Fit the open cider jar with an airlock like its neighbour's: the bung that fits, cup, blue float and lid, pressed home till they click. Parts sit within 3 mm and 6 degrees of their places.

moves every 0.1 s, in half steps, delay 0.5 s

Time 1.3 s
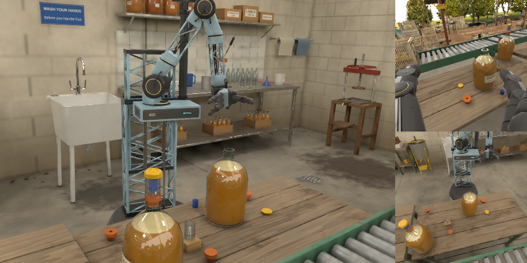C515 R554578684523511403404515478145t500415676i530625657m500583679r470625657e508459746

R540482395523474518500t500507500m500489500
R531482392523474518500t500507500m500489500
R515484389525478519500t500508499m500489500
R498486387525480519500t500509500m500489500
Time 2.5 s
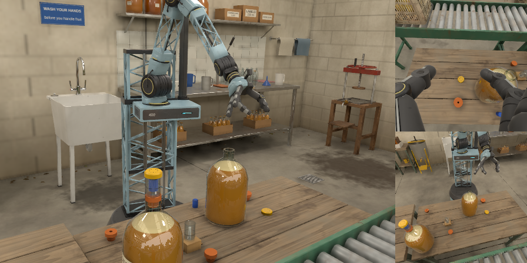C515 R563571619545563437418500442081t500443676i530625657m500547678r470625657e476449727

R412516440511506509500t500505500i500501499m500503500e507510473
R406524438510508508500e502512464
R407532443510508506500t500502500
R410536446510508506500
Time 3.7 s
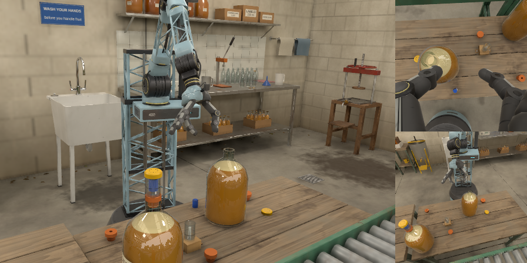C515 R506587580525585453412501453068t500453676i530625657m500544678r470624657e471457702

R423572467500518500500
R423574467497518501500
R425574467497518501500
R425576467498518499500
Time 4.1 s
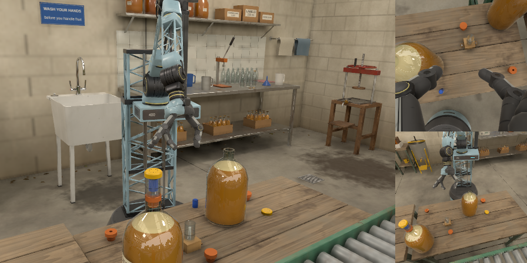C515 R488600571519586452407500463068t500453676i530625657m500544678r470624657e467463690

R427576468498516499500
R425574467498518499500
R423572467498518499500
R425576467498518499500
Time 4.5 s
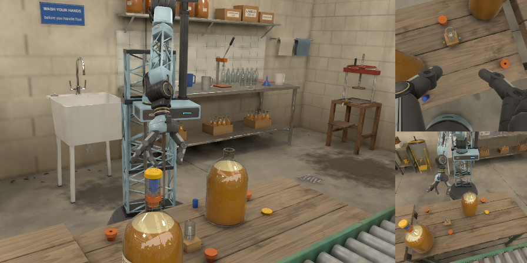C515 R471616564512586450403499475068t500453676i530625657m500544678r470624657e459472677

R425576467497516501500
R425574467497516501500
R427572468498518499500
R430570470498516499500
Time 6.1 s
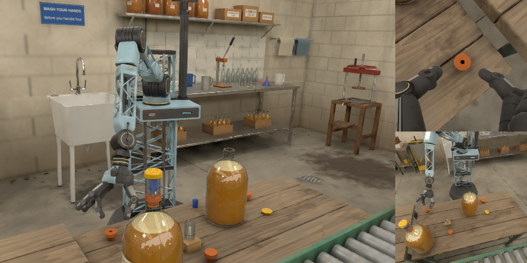C515 R429658546496584446400500508068t500453676i530625657m500544678r470624657e429505649

R500536496t500500501
R500518500t500499500i500502498r500501499
hold
hold
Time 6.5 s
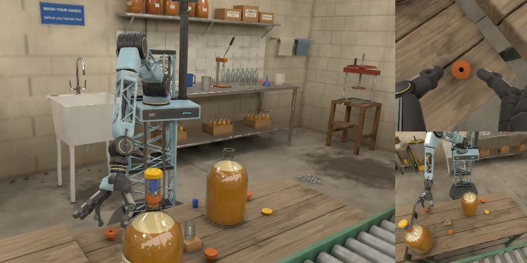C515 R427666539496584447400500508062t500455676i530625657m500541678r470624657e431514644

hold
hold
R500502500t500502500i500502498m500499500
Rt500505500m500496500
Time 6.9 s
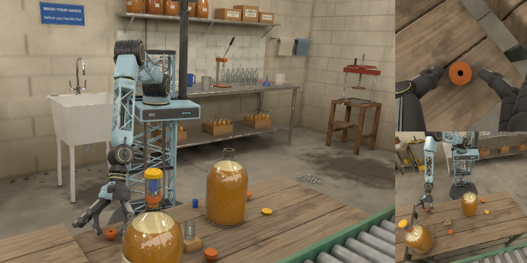C515 R427671539495584446400500508063t500455676i530623659m500542678r470625657e429518643

R501502503
Rt500505500m500496500
R500500500t500505500m500496500
Rt500505500m500496500
Rt500505500m500496500
Rt500505500m500496500
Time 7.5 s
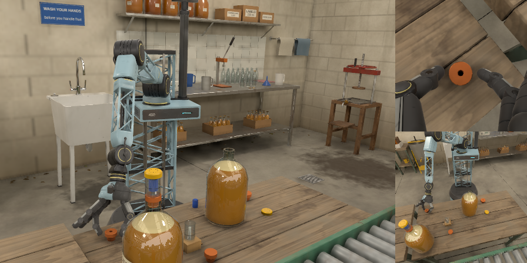C515 R427671539496584446400500508058t500458676i530622660m500539678r470625657e429519643

Rt500505500m500496500
R502496501t500505500m500496500
R501478503t500505500m500496500
R506456507t500501500m500499500
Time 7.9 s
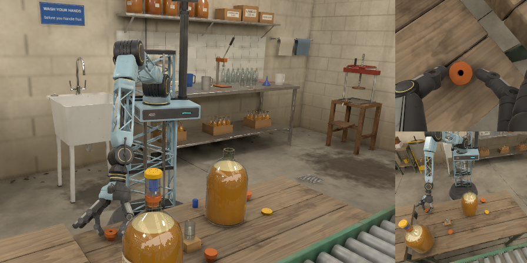C515 R427671539496584446400500508048t500463676i530622660m500535678r470625657e429519643

R523434518500496500500t500505498i500501499m500491498r500497503
R541424532500492500500t500511497i500497502m500483495r500493506
R555424546500488500500t500514496i500494505m500478493r500493506
R564432554502488501500t500514496i500493506r500492506
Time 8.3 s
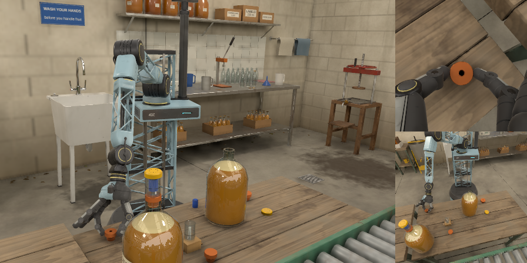C515 R428670539496584446400500508040t500468676i530622660m500532678r470625657e429517643

R567436558502488501500t500515495i500494504m500479493r500492506
R572434557501486498500i500495503r500492506
R569434558501486498500i500495503r500492505
R568434556502486501500t500514496i500493504r500492505
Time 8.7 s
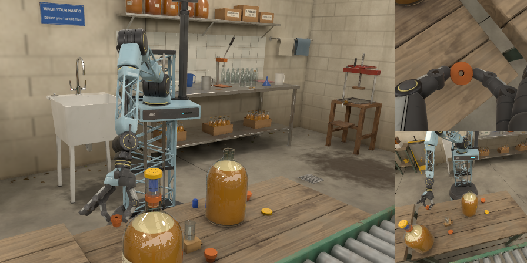C515 R435655545498584446400500503036t500469676i530616665m500529677r470619662e432503650

R572434555502486501500i500493504r500492505
R572434557502486501500i500493504r500492505
R568436556501486498500i500494503m500479493r500494503
R571436555501486498500
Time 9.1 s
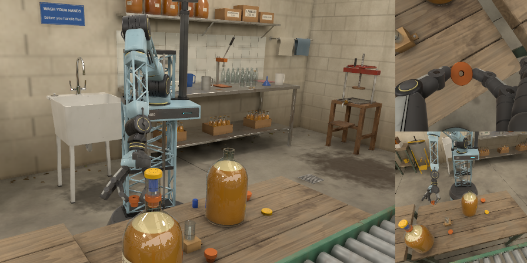C515 R450641557503584446400500494035t500471675i530609669m500528677r470610669e435489660

R571436553502486501500
R575436554502486501500i500497501r500497501
R578438551502486501500
R575440550500486500500i500497501r500496501
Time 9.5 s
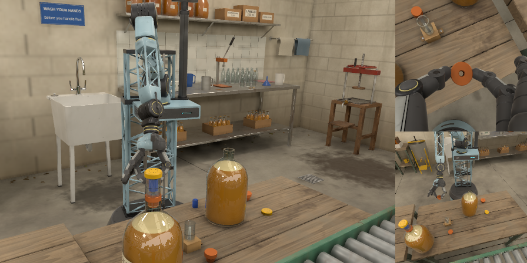C515 R465627569509584446401500484034t500471675i530601674m500529677r470600674e443475672

R575444543500488500500
R574450541503488499500
R574452536502488501500
R573456532500488500500
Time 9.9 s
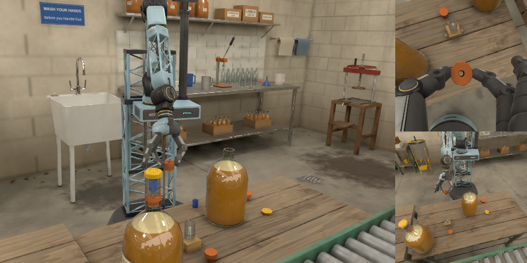C515 R481614580514584448403500474034t500471675i530596676m500528677r470597675e455465686

R577458529500488500500
R579462523500490500500
R583466519500490500500e541496536
R586470516500488500500e538500528
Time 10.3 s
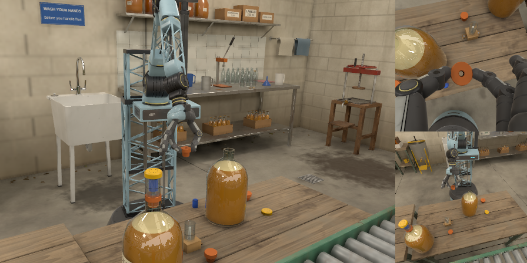C515 R497603589519584450406500465034t500471675i530595676m500528677r470594676e467458699

R584474510500488500500e539502522
R567490499500492500500e533508503
R542508487e524514484
R517512485
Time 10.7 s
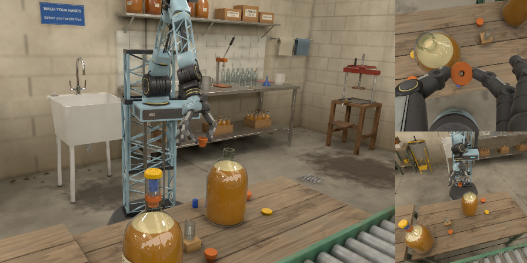C515 R514594595523584451409500458034t500471675i530595676m500528677r470594676e476456708

R505504493
hold
hold
R511504483
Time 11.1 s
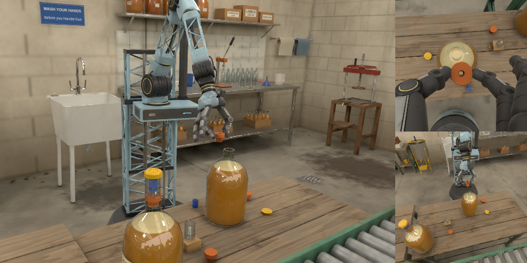C515 R529592595525584453412500453034t500471675i530595676m500528677r470594676e483457710

R525504469
R535510462
R534514464
R519522475
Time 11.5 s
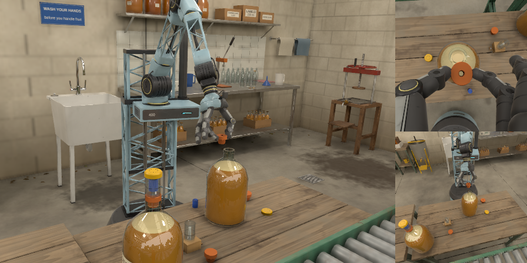C515 R529593594526584453412500453034t500471675i530595676m500528677r470594676e484458709

R505528489
R498526499
R498524504
R499516502
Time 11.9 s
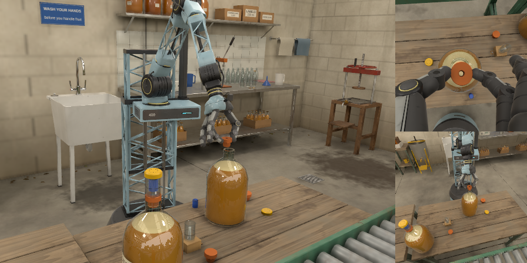C515 R536595587526584453412500452035t500471675i530595676m500529677r470594676e490462704

R500506500
hold
hold
Rt500511497m500483495
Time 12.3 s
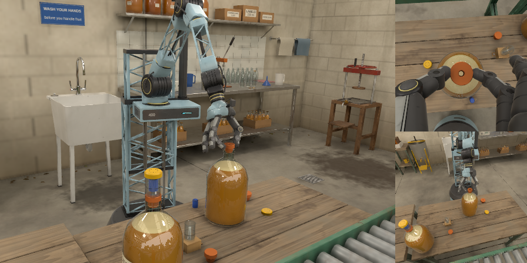C515 R536600586525584453412500453036t500470676i530595676m500529677r470594676e490465700

Rt500504499m500494499
Rt500499500m500500501
Rm500501500
hold
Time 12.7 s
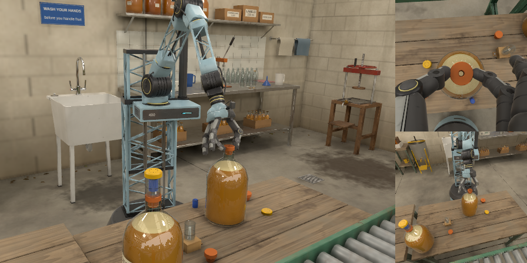C515 R536601586526584453412500453036t500470676i530595676m500529677r470594676e490465699

Rt500500499m500501499
Rt500497500i500502499m500502500r500502499
Rt500495500m500504500
Rm500503500
Ri500511494m500501500r500511494
R500498500i500517491r500516492
R500488500i500516490r500521488
R498478499i500515489r500514491
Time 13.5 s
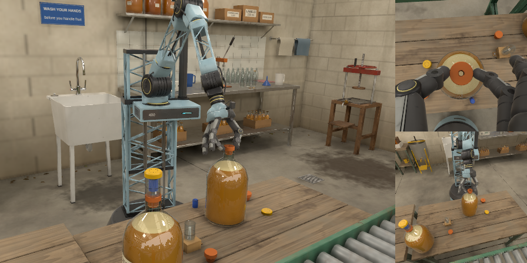C515 R536601586526584453412500453043t500466676i530596676m500533678r470595676e490465699

R498476499i500512491m500501500r500512491
R498480499r500508494
Ri500505496
R500496500r500502498
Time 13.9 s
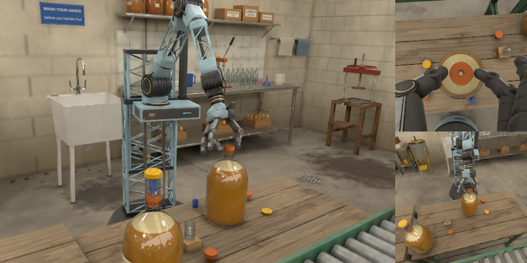C515 R536601586526584453412500453048t500463676i530609669m500535678r470608669e490465700

hold
Rr500503497
Rt500502500m500499500r500502498
Rt500505500m500496500
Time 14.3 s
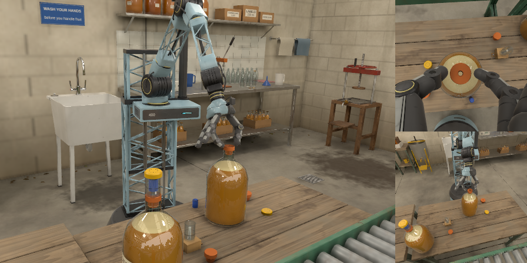C515 R536596585526584453412500453049t500463676i530623658m500535678r470623658e490463702

Rt500508500m500492500
Rt500511500m500490500r500503497
Rt500512500m500489500
Rt500501500m500499500
Rt500509497i500497502m500487496r500502498
Rt500501500i500500499m500499500r500504497
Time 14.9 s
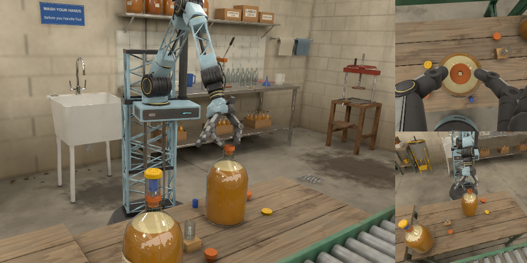C515 R536596585526584453412500453044t500466676i530624657m500533678r470622660e490463702

Rt500504500i500501499m500502501
Rt500509497i500499501m500485495r500502498
Rt500522491i500496504m500466484r500496503
Rt500526488i500492506m500460479r500493506
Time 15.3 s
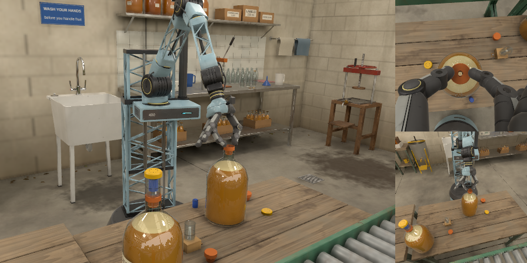C515 R536596585526584453412500453026t500475676i530624657m500524678r470621660e490463702

Rt500524489i500492506m500462481r500492506
R501508503i500492506m500463481r500492506
R501516503t500523490i500492505m500464482r500492506
R501526503i500492505m500465483r500492505
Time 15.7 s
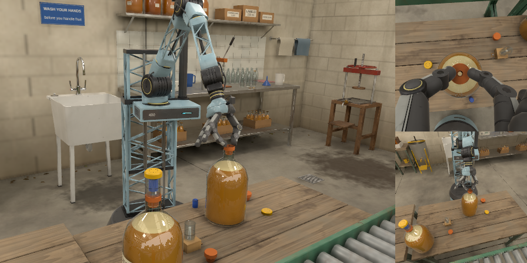C515 R536596585526584453412500453019t500479675i530623658m500521677r470623658e490463702

R501532503t500522490i500492505m500466483r500492505
R501528503i500492504r500492505
Rt500521491i500492504m500466484r500492505
Ri500493504m500466483r500493504
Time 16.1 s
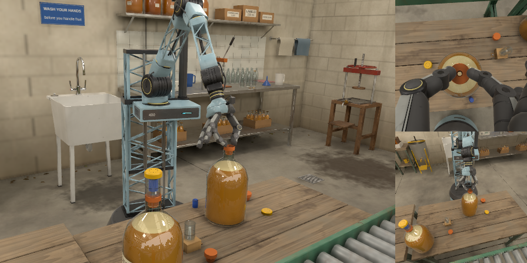C515 R536596585526584452412500453019t500479675i530613665m500521677r470614666e490463702

hold
R501524503r500499500
R502506501t500511495i500506497m500478490r500507496
R499484497t500492500i500516491m500502498r500516490
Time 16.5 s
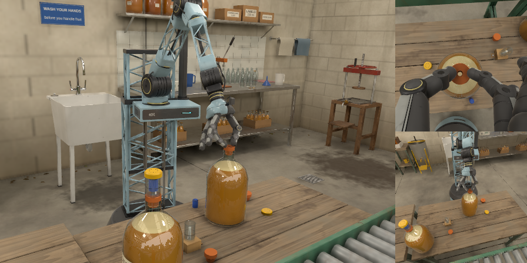C515 R536597585526583451412500453019t500479675i530603671m500521677r470604672e489464701

R489456480t500478501i500522486m500519500r500516490
R473434459500504500500t500475501i500519487m500523501r500516489
R457442435502506501500t500482501i500512490m500519502r500513490e513504499
R453464420502508501500m500508501e518518477
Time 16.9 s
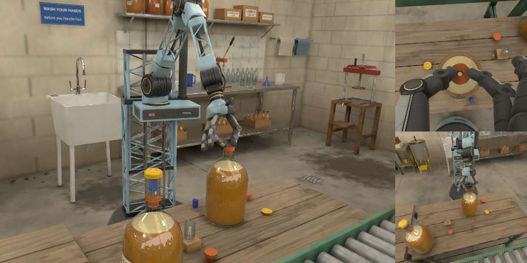C515 R536597585526583452412500453019t500479675i530598674m500521677r470599675e489464701

R452500416500508500500t500497500
R448534421500510500500t500499500i500501499
R452560427500510500500
R460574434500510500500
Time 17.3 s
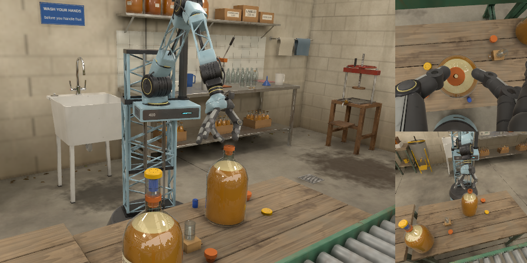C515 R532588580525584452411500454055t500460676i530621660m500538678r470619662e490463703

R463582442497508501500
R464586444497508501500
R467588448498508499500
R468590450500508500500
